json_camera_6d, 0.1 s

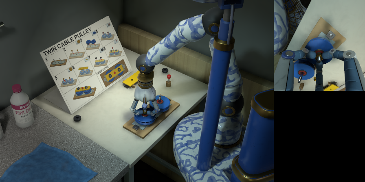R 34 91 1593, 0 78 63, -84 -33 42, 19, tips 0 -18 131, 14 9 130, -15 9 130. Base. Camera 1130, 0 -78 -63
{"arm": {"position": [0.034, 0.091, 1.593], "rotation": [-0.535, 0.533, -0.656, -0.845, -0.334, 0.418], "gripper": 0.019, "thumb": [0.000, -0.018, 0.131], "index": [0.014, 0.009, 0.130], "middle": [-0.015, 0.009, 0.130]}, "base": [0.000, 0.000, 0.000]}

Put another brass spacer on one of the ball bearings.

{"arm": {"position": [0.027, 0.069, 1.572], "rotation": [-0.505, 0.544, -0.670, -0.863, -0.315, 0.394], "gripper": 0.028, "thumb": [0.000, -0.023, 0.132], "index": [0.020, 0.012, 0.131], "middle": [-0.020, 0.012, 0.131]}, "base": [0.000, 0.000, 0.000]}
